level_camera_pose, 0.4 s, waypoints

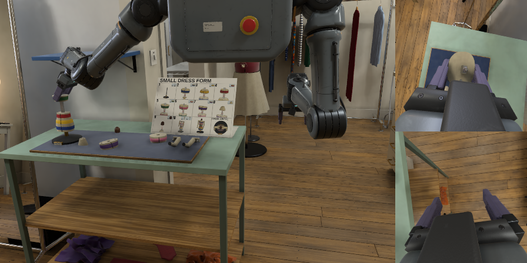R 390 404 1409, 9 87 49, 98 0 -19, 94. L -647 299 1575, -57 80 15, 26 0 97, 53. Base. Camera 1327, -1 30 95, 100 4 0
R597601602509587549598500481094 L338575644443580515526500597053 B500500500

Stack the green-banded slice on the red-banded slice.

R598601602 L338589644442580515526500597071
